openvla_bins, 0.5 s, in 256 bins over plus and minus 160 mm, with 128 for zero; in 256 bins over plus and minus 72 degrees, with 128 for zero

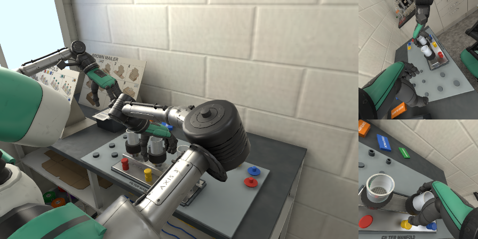R -72 108 823, 3 89 45, 78 -30 54, 69, tips 15 5 125, 21 88 125, 4 88 125, -13 89 122, -27 88 110. L -277 -55 956, 3 89 46, -91 -17 38, 70, tips 15 -4 125, 21 -89 125, 4 -90 126, -13 -90 122, -27 -90 109. Base. Camera 564, -2 -89 -45

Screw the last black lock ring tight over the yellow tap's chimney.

128 129 128 125 37 82 182 128 128 128 128 128 128 128 128 128 128 128 128 128 128 128 128 128 128 128 128 128 185 128 128 128 128 128 128 128 128 128 128 128 128 128 128 128 128 128 128
